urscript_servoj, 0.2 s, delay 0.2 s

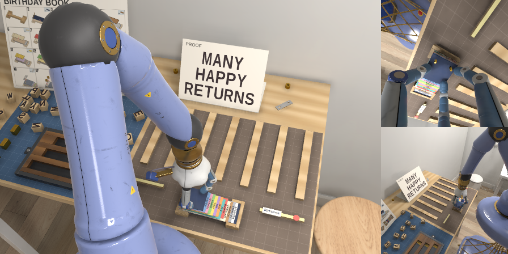R joints -30 33 -29 138 54 19 -48, 369 14 56, 2 -1 -100, 100 0 2, 43, tips 0 -39 147, 23 17 150, -19 9 148. Torso joints 580. Base. Camera -57 -171 896, 58 24 -78, 30 -95 -7
servoj([-0.5243, 0.5799, -0.5141, 2.4065, 0.9477, 0.3229, -0.8361])
rq_move(179)
set_thumb([0.000, -0.039, 0.147])
set_index([0.023, 0.017, 0.150])
set_middle([-0.019, 0.009, 0.148])
set_torso([0.580])
set_base([0.000, 0.000, 0.0000])

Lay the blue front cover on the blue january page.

servoj([-0.5221, 0.5794, -0.5113, 2.4071, 0.9500, 0.3202, -0.8391])
rq_move(0)
set_thumb([0.000, -0.081, 0.147])
set_index([0.071, 0.040, 0.147])
set_middle([-0.071, 0.041, 0.146])
set_base([0.000, 0.000, 0.0001])
